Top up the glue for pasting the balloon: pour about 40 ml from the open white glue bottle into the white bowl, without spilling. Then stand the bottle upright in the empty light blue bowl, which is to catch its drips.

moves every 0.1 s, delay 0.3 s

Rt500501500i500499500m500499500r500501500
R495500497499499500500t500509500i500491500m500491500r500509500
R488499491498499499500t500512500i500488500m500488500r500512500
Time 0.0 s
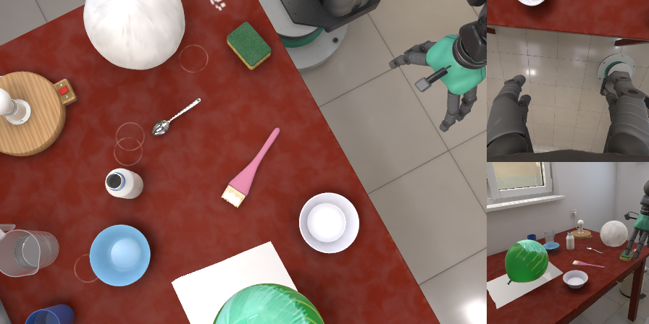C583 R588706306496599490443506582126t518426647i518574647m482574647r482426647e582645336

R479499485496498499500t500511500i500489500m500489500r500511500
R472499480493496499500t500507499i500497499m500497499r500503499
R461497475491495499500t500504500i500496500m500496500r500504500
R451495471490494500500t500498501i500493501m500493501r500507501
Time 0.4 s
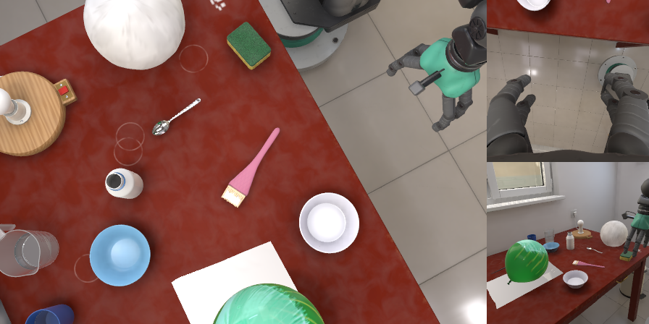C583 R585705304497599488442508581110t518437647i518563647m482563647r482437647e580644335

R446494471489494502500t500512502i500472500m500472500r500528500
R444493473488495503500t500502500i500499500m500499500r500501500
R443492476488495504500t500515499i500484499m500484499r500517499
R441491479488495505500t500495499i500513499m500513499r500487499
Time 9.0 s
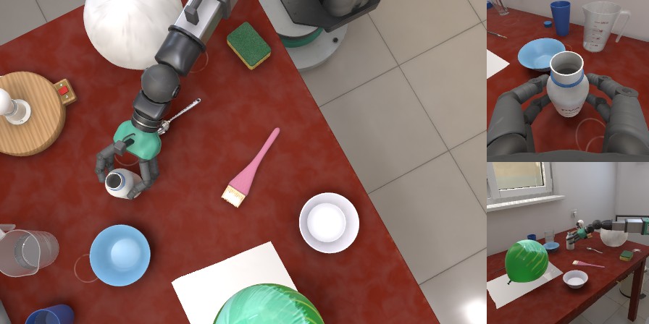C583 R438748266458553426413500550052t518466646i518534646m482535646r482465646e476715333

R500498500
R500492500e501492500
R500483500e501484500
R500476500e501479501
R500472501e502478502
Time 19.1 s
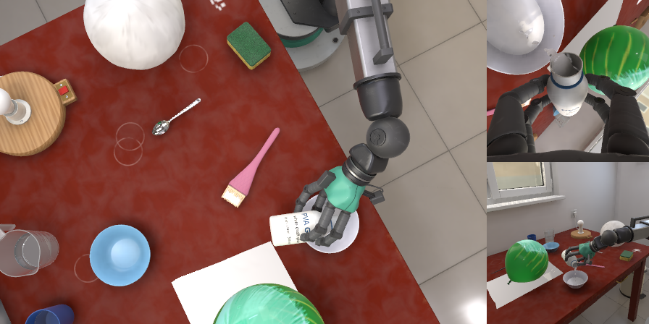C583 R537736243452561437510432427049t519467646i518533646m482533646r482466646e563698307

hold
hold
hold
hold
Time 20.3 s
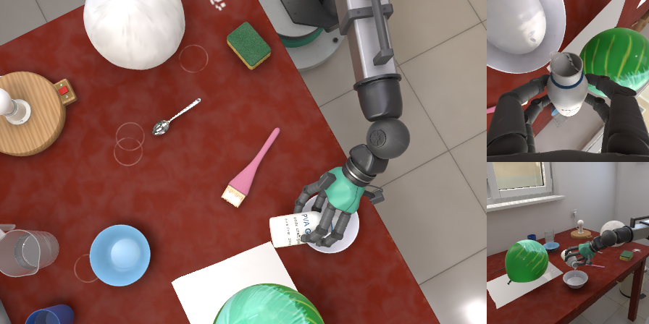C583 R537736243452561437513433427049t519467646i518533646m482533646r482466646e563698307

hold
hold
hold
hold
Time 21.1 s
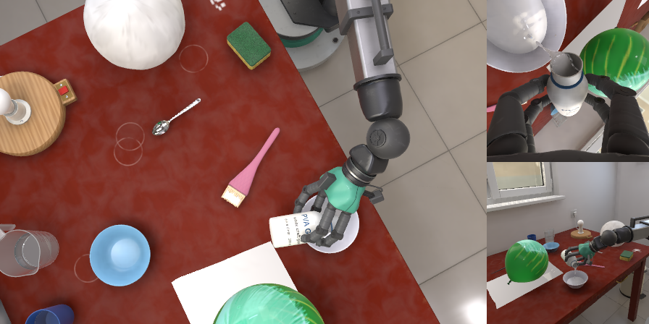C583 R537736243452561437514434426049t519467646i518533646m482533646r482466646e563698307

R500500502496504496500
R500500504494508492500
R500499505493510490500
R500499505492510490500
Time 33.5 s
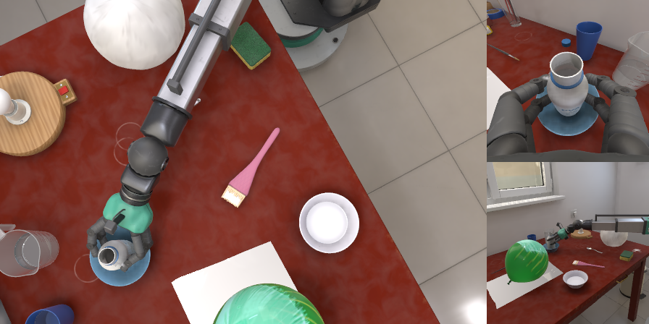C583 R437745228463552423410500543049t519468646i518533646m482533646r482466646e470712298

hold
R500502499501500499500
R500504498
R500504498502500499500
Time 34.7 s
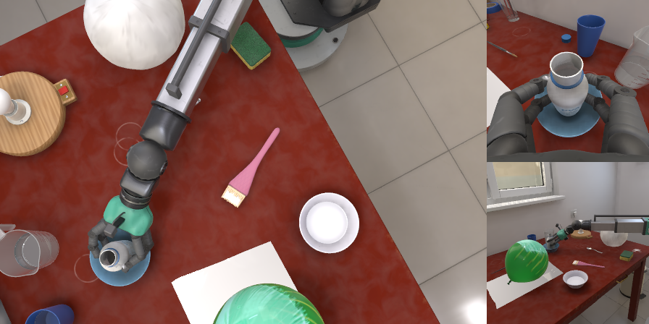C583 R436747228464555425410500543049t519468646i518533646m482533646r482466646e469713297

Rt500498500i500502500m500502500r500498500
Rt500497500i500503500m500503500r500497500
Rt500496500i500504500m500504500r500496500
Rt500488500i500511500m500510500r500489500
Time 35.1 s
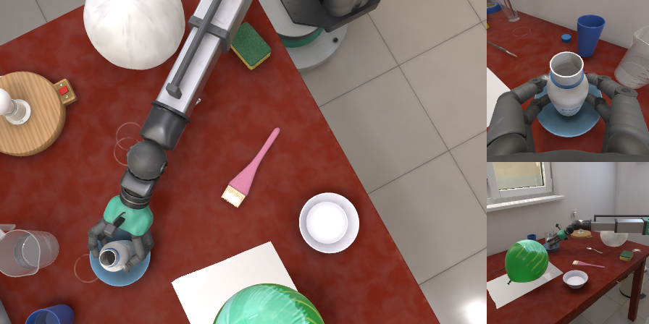C583 R436747228464555425410500543054t519465646i518535647m482535646r482464646e469713297

Rt500490500i500509500r500491500
Rt500494500r500495500
hold
R500500501t500496500i500505500m500505500r500495500
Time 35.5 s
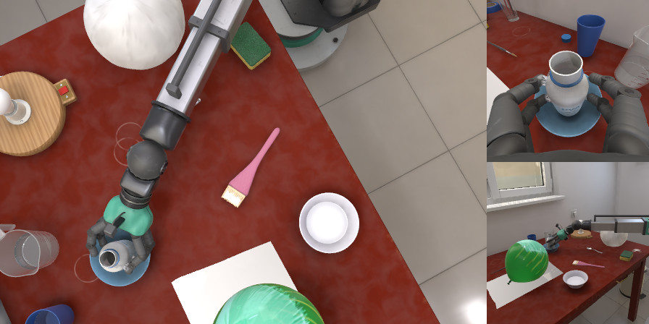C583 R436747228464555425410500543070t519456646i518542647m482542647r482457646e469713297

R502498505500500500500t500488500i500513500m500513500r500487500
R505497511499500500500t500483500i500517500m500517500r500483500
R509495517497500501500r500487500
R511494522496500502500m500507500
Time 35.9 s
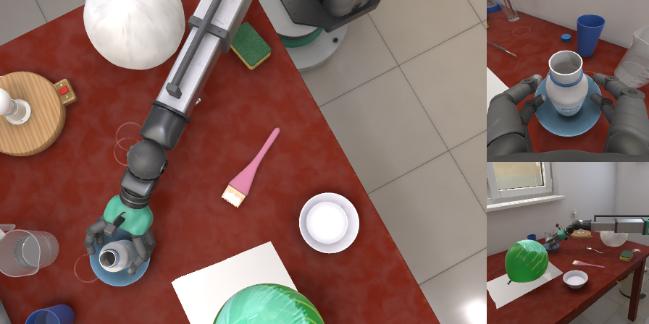C583 R436747228464555425410500543078t519452646i518547647m482547646r482453646e469713297

R514491528495500502500
R515490532495500502500i500501500
R516489533495500503500
R516489532495500503500
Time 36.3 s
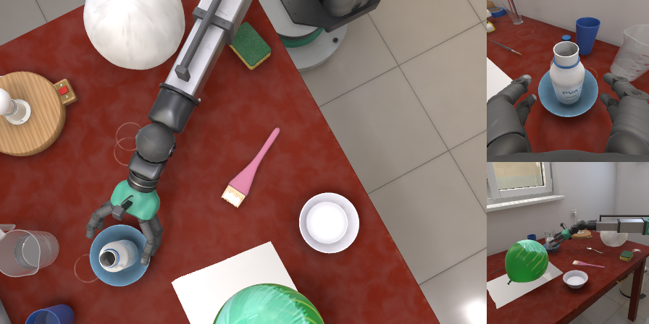C583 R441744236463551422410500543111t519436647i518563647m482564647r482436647e473713305

R513492526496500502500
R508494517497500501500
R504497508
hold
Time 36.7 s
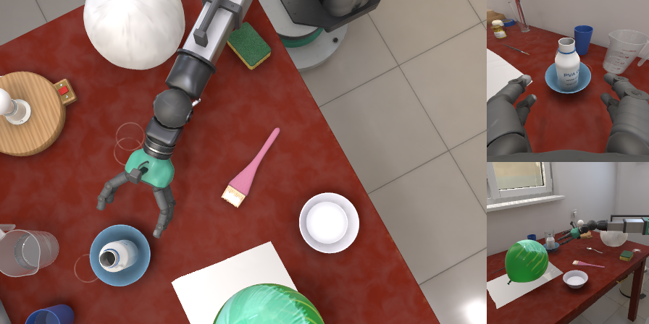C583 R447740249461544419410500543112t519435646i518564647m482564647r482436647e481713321

hold
hold
hold
hold
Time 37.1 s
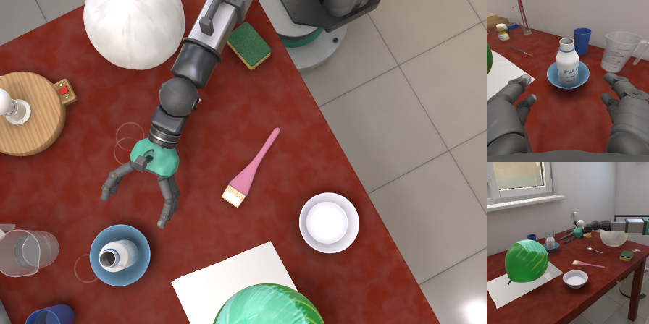C583 R449738254461541418410500543112t519435646i518564647m482564647r482436647e483713327

hold
hold
hold
hold
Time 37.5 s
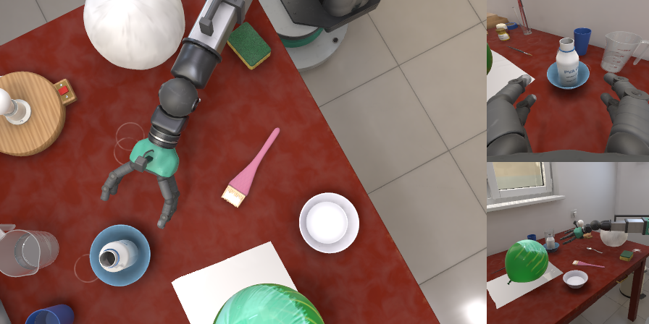C583 R449739253461542418410500543112t519435646i518564647m482564647r482436647e483713327

hold
hold
hold
hold
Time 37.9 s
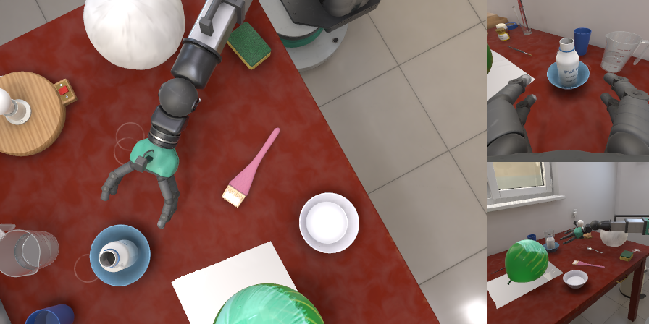C583 R449739253461542418410500543112t519435646i518564647m482564647r482436647e483713327

hold
hold
hold
hold
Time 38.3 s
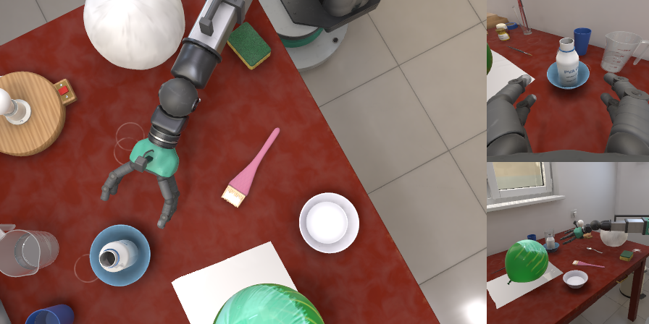C583 R449739253461542418410500543112t519435646i518564647m482564647r482436647e483713327

hold
hold
hold
hold
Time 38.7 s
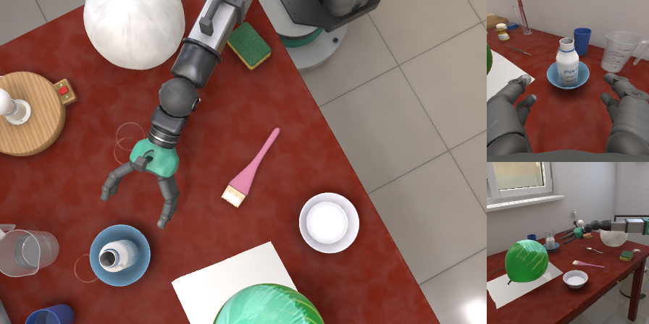C583 R449739253461542418410500543112t519435646i518564647m482564647r482436647e483713327

done
